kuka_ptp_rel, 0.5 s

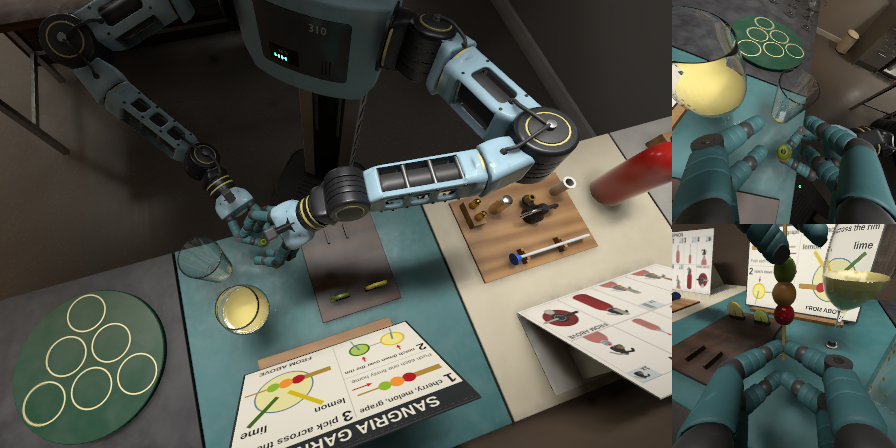R joints 81 43 -115 114 -39 -17 -154, 480 35 88, 48 82 -31, 86 -50 -1, 0, tips 19 -6 130, 19 6 130, -19 2 128, -19 -8 129. L joints 105 56 -106 119 -91 36 -58, 507 61 193, 42 -61 -67, -62 -73 28, 39, tips 19 28 131, 19 -28 131, -19 -26 131, -19 26 131. Torso joints 728. Camera 620 229 795, -32 -7 -95, -34 94 5

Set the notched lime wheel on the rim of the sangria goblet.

R: PTP_REL {A1 0.33, A2 0.03, A3 -0.09, A4 0.09, A5 0.29, A6 0.07, A7 -0.01}
L: PTP_REL {A1 4.06, A2 13.71, A3 -0.50, A4 3.63, A5 11.21, A6 7.48, A7 -19.17}
L: GRIP(37.0)
L: SET_index({index_x 0.0, index_y 1.1, index_z -0.1})
SET_torso({t1 -1.7})
